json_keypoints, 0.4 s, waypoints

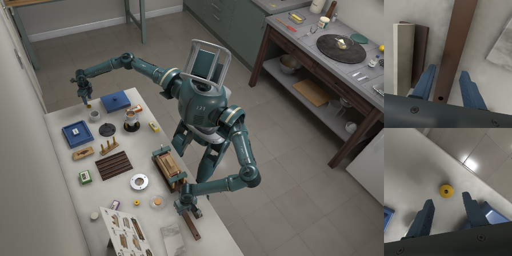R 319 -703 65, -1 0 -100, -87 -49 1, 47. L 450 270 29, 1 1 -100, 94 -35 1, 41. Base. Camera 981 613 1449, -53 -37 -76, -64 76 9
{"right": {"points": [319.4, -702.5, 185.5, 347.9, -686.6, 65.2, 289.1, -719.6, 65.8]}, "left": {"points": [448.3, 269.8, 149.4, 478.5, 259.9, 29.8, 421.7, 281.1, 29.1]}, "base": [0.0, 0.0, 0.000]}

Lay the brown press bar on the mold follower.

{"right": {"points": [319.3, -702.6, 185.4, 347.8, -686.6, 65.1, 289.0, -719.6, 65.7]}, "left": {"points": [448.3, 269.9, 134.4, 478.3, 259.7, 14.8, 421.7, 281.2, 14.1]}, "base": [0.1, 0.2, 0.000]}
